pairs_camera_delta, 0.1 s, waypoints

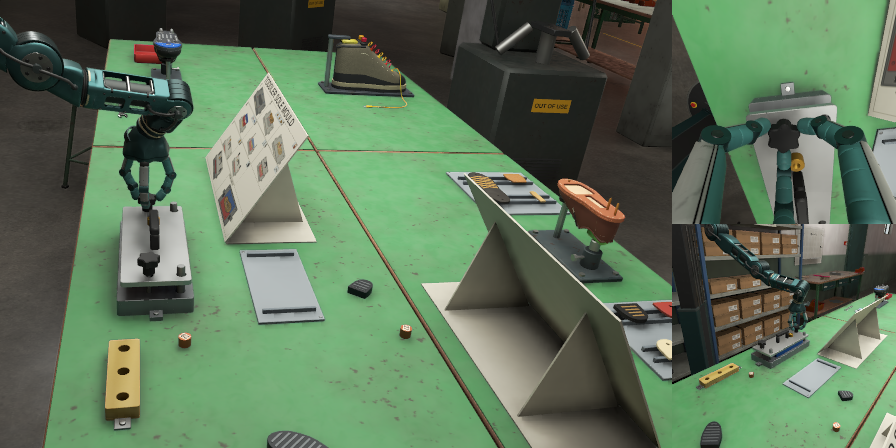R -412 -60 1475, -11 89 44, 92 26 -30, 38, tips 0 -27 153, 23 13 152, -24 14 153. Base. Camera 746, 11 -89 -44

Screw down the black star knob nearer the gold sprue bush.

position x=+0 y=+1 z=-1 rotation rx=-2.3 ry=+17.7 rz=+8.8 grip=-17 thumb thumb_x=+0 thumb_y=+16 thumb_z=-7 index index_x=-19 index_y=-11 index_z=-9 middle middle_x=+21 middle_y=-12 middle_z=-10 | base forward=+0 left=+0 turn_left=+0.0
